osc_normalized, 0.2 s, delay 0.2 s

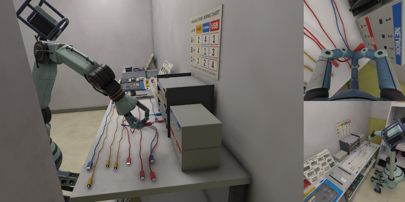R 553 -295 130, 55 2 -83, 47 -83 30, 1, tips 0 -9 133, 6 3 130, -8 6 134. Base. Camera 536 -974 448, 8 95 -31, 99 -10 -6

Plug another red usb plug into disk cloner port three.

[0.084, -0.108, -0.179, 0.035, 0.010, -0.055, 1.00, 0.000, 0.000, 0.000, 0.000, 0.000, 0.000, 0.000, 0.000, 0.000, 0.000, 0.000, 0.000]
